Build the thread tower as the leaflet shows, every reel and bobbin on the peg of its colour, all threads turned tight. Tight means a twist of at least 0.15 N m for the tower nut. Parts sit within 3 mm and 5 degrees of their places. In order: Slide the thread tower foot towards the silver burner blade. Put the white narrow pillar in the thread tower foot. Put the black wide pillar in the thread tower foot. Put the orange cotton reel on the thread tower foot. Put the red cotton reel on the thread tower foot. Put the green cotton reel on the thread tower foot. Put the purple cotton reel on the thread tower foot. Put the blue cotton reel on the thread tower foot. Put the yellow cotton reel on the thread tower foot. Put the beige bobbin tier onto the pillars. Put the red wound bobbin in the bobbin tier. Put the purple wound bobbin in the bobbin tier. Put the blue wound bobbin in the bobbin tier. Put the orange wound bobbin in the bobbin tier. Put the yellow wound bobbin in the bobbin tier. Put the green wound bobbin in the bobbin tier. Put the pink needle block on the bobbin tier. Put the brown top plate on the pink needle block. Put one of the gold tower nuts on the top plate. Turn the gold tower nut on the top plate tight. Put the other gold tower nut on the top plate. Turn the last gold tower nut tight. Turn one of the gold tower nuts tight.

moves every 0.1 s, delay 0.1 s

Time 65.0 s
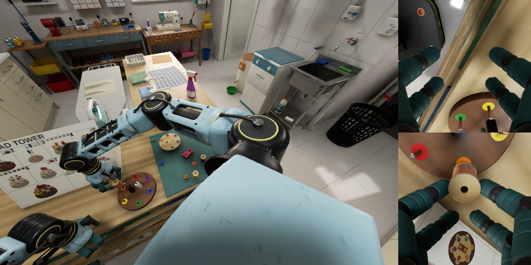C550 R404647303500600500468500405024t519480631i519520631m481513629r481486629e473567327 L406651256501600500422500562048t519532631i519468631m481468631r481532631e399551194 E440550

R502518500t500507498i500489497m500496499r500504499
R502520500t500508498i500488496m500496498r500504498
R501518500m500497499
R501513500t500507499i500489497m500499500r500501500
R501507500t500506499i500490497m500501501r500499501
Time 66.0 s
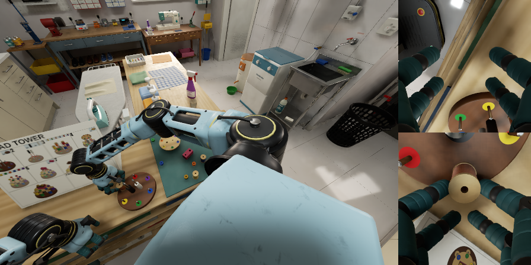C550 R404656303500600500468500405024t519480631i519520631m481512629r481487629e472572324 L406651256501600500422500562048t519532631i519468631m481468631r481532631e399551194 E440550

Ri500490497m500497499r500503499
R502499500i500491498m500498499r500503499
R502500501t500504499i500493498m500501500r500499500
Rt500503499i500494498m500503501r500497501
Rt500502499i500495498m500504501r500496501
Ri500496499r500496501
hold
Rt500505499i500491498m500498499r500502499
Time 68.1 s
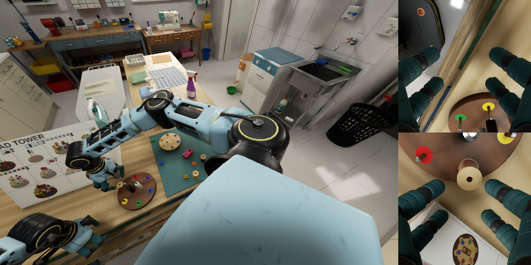C550 R406645305499600500468500405039t519473631i519528631m481526631r481474631e475565331 L406651256501600500422501562048t519532631i519468631m481468631r481532631e399551194 E440550

R553485545e550486541
R556496548500501499500e554489537
R557503548
R557505548500502499500
R558506548
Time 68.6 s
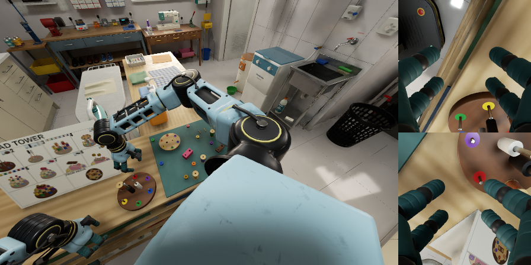C550 R425638322499600500467500406038t519473631i519527631m481527631r481473631e495559347 L406651256501600500422500562048t519532631i519468631m481468631r481532631e398551194 E440550

R559506547
R560507546500501499500
R560507544
R561507542500502499500
R561506540
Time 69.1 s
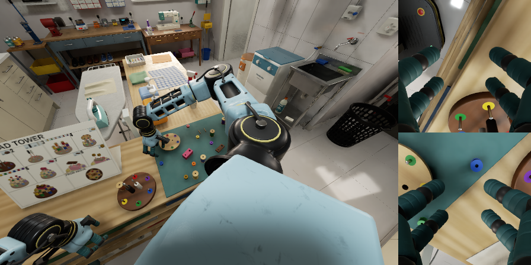C550 R449641342499600500465499406038t519473631i519527631m481527631r481473631e520558354 L406651256501600500422501562048t519532631i519468631m481468631r481532631e398551194 E440550

R562506539
R563506537500501500500
R565506535
R566506533500501500500
R567506531501501499500
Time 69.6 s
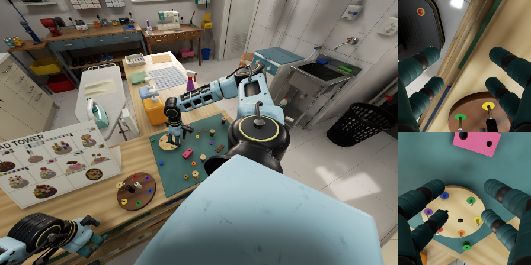C550 R474644359499600499464499407038t519473631i519527631m481527631r481473631e544556352 L406651256501600500422501562048t519532631i519468631m481468631r481532631e398551194 E440550

R567506529501502499500
R568505527e539493479
R569505526e537494477
R570506524500501500500e535496476 Le499502500
R570506522e531495478
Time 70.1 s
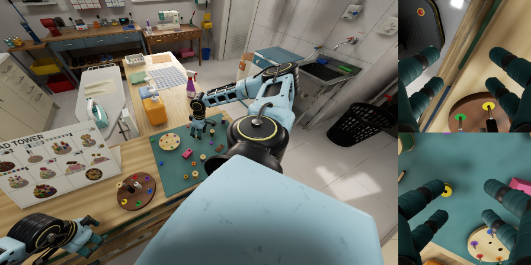C550 R501646371499600499462499408038t519473631i519527631m481527631r481473631e562553343 L405651256501600500422501562048t519532631i519468631m481468631r481532631e398551194 E440550

R571506520500502500500e527494479
R571505519e524495480
R572505518e520497481
R569505518501501499500e517498483
R560505515
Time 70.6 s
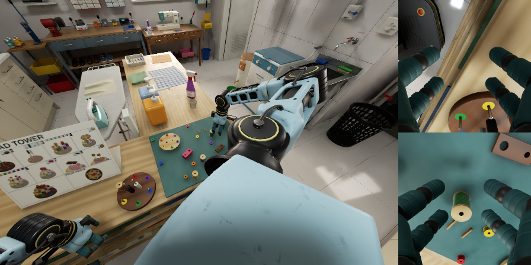C550 R530649381499600499460499408038t519473631i519527631m481527631r481473631e573551334 L405651256500600500422500562048t519532631i519468631m481468631r481532631e398551194 E440550

R547503511501501499500
R528502506
R514500502
hold
hold
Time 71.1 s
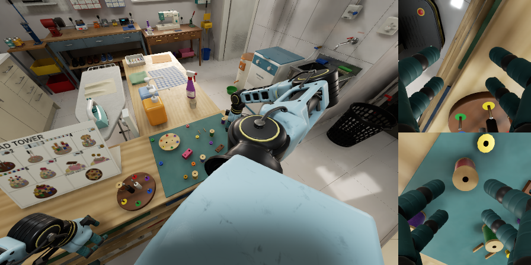C550 R548651386499600500459499409038t519473631i519527631m481527631r481473631e577551330 L405651256500600500422500562048t519532631i519468631m481468631r481532631e398552194 E440550

hold
hold
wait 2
R499499498
hold
hold
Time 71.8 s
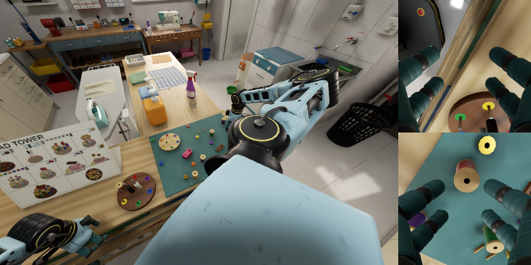C550 R548651386500600500459500409038t519473631i519527631m481527631r481473631e577551330 L405651256500600500422500562048t519532631i519468631m481468631r481532631e398552194 E440550

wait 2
R499502498
R497506498
R497513498
R498517499
R499517499
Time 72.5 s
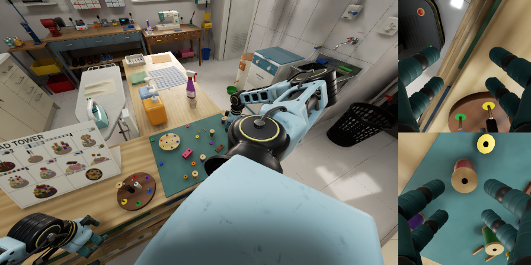C550 R547653385500600500459500409038t519473631i519527631m481527631r481473631e576551332 L405651256500600500422500562048t519532631i519468631m481468631r481532631e398552194 E440550

R500513499
hold
R501503498
hold
Rt500505500i500496500m500495500r500504500
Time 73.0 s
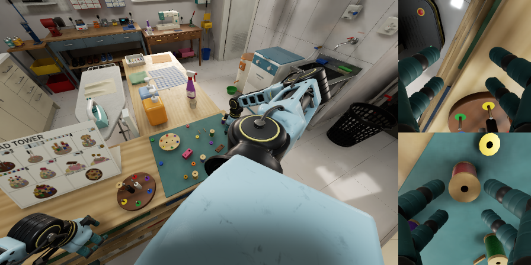C550 R547658385500600500459500409038t519473631i519527631m481527631r481473631e574552334 L405651256500600500422500562048t519532631i519468631m481468631r481532631e398551194 E440550

hold
Rt500505500i500496500r500504500
Rt500505500i500496500m500496500r500504500
Ri500496500m500496500r500504500
Rt500501500i500499500m500499500r500500501
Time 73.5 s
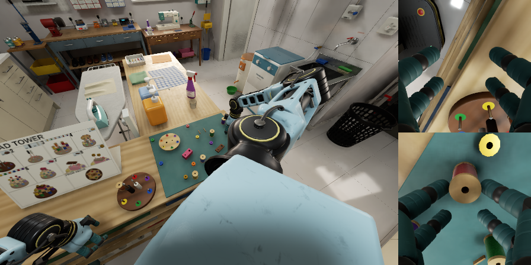C550 R547658385500600500459500409028t519479631i519523631m481522631r481478631e573552334 L405651256500600500422501562048t519532631i519468631m481468631r481532631e398552194 E440550

Rt500504498i500492498m500493498r500506498
Rt500509496i500485495m500487495r500513495
Rt500512496i500480493m500483493r500518493
Rr500513495
Rt500512496i500480493m500491497r500509497
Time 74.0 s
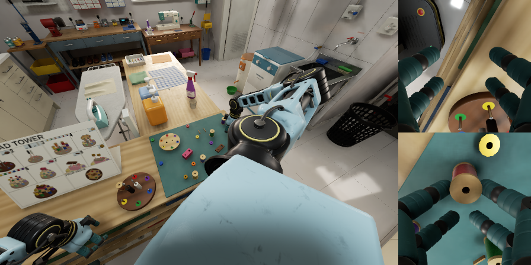C550 R547658385500600500459500409024t519481630i519521631m481510627r481489627e573552334 L405651256500600500422500562048t519532631i519468631m481468631r481532631e398552194 E440550

Ri500481493m500496499r500504499
Rt500511497i500483494m500498500r500503500
Rt500510497i500484495m500499500r500501500
Rt500509497i500486495m500500501r500499500
R499493498t500507498i500488496m500502501r500498501
R497483497t500506499i500489497m500503501r500497501
R486475492i500490497m500504501r500496501
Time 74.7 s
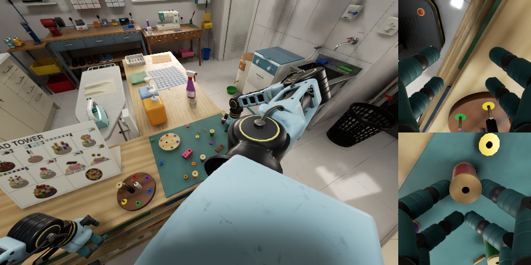C550 R547657385500600500459500409024t519481630i519521631m481507627r481492627e574552334 L405651256500600500422501562048t519532631i519468631m481468631r481532631e398552194 E440550

R470471483i500491497
R453474475500501500500t500505499i500492498m500503501r500497501e504497496
R442481469m500503501r500498501
R436489467
R435495466500501500500
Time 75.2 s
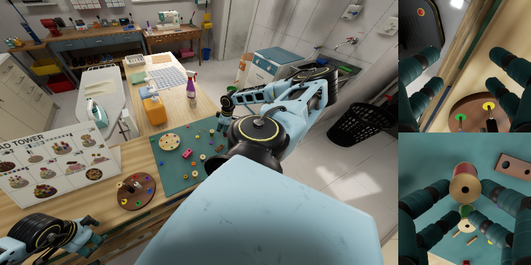C550 R531648378500600500458500409025t519480631i519521631m481512628r481488629e576550331 L405651256500600500422500562048t519532631i519468631m481468631r481532631e398552194 E440550

R435497466
R435498465
R435498465499501501500
R435498465
R435498465
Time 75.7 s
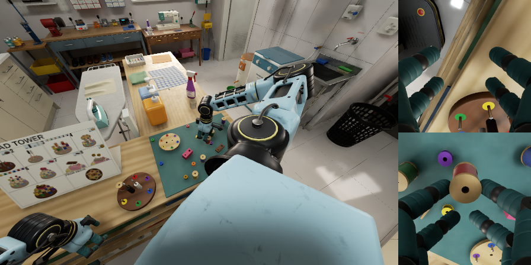C550 R505647364500600500457500410025t519480631i519521631m481512629r481487629e567552340 L405652256500600500422500562048t519532631i519468631m481468631r481532631e398552194 E440550

R435498465500501501500
R435498465
R435498465500502500500
R435497465e439509519
R435497466e435506515
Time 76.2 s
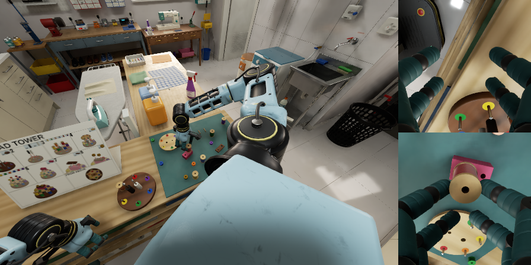C550 R478647350501600500456500410025t519480631i519521631m481513629r481487629e548556350 L405651256500600500422500562048t519532631i519468631m481468631r481532631e398551194 E440550

R435497466500501501500e435505510
R436498466
R436498465500501501500
R435497465500501501500
R435497465
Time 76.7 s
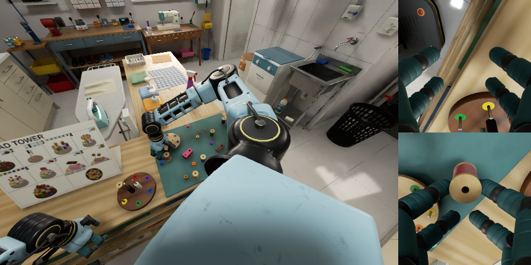C550 R451646337501600500454500411025t519480631i519521631m481513629r481487629e522559354 L406651256500600500422500562048t519532631i519468631m481468631r481532631e398551194 E440550

R435498465500501501500
R436498465500501501500
R436498465500501501500e438507471
R442498468500501501500
R452498474
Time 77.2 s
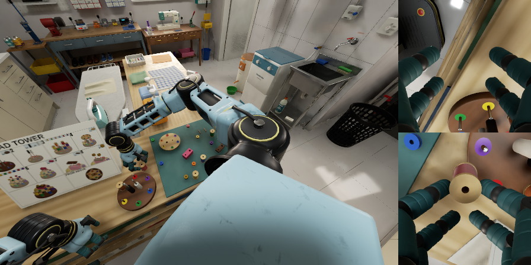C550 R425646323501600500453500412025t519480631i519521631m481513629r481487629e495563346 L406651256500600500422500562048t519532631i519468631m481468631r481532631e398551194 E440550

R467498482
R483498491
hold
hold
R501500500
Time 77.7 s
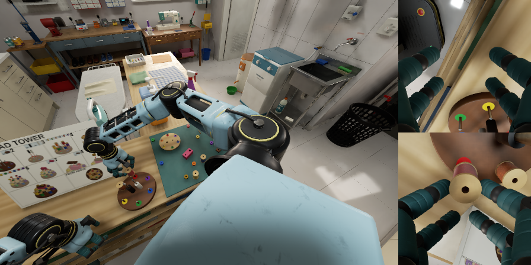C550 R414645317500600500453500412025t519480631i519521631m481513629r481487629e483565338 L406651256500600500422500562048t519532631i519468631m481468631r481532631e399551194 E440550

hold
hold
R501504500
R502508501
R502511501
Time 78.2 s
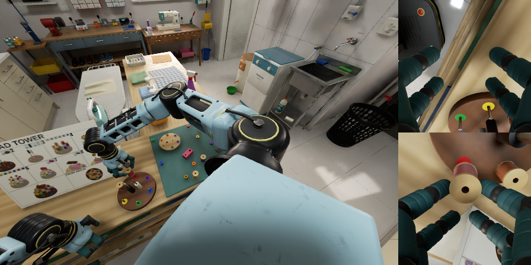C550 R414646317500600500453500412025t519480631i519521631m481513629r481487629e483565338 L406651256501600500422500562048t519532631i519468631m481468631r481532631e399551194 E440550

R501513501
R501516500
R501520499
R502520499
R501516499
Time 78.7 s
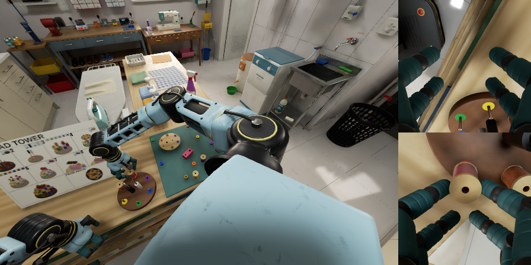C550 R414653318500600500453500412025t519480631i519521631m481513629r481487629e483568337 L406651256500600500422500562048t519532631i519468631m481468631r481532631e399551194 E440550

R501510500
hold
hold
hold
Rt500504499i500494498
Rt500501500i500498500
